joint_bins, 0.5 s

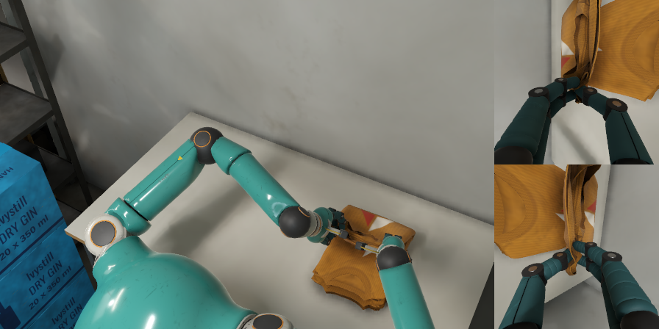R joints 98 118 -61 131 93 -43 31, 510 -306 169, 64 28 -71, 69 18 70, 0, tips 0 -10 145, 12 2 147, -12 4 147. L joints 144 22 -85 99 -112 86 -66, 497 -164 172, 70 -10 -71, -71 -9 -70, 0, tips 0 6 144, 12 -4 146, -12 -5 147. Torso joints 351. Camera -362 -589 1327, 55 46 -70, 60 -80 -5

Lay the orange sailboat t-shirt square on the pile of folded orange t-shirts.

130 139 105 145 113 143 135 0 128 128 128 128 128 128 128 128 128 122 120 124 138 124 131 146 0 128 128 128 128 128 128 128 128 128 128
